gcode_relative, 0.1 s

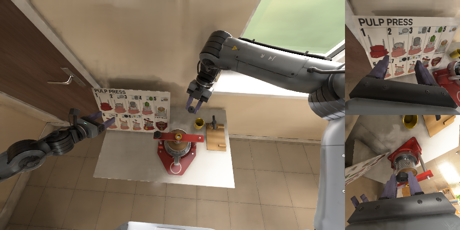R 486 -68 293, -41 22 -88, -47 -88 0, 32. L 435 350 239, 74 -27 -61, -34 -94 0, 70. Base. Head 4 66. Camera 220 4 802, 41 3 -91, 7 -100 0

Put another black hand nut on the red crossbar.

T1 G91 G1 X0.0 Y0.0 Z0.0 A0.0 B0.0 C0.0 S0.0
M100 (base) -11.7 -4.3 0.0
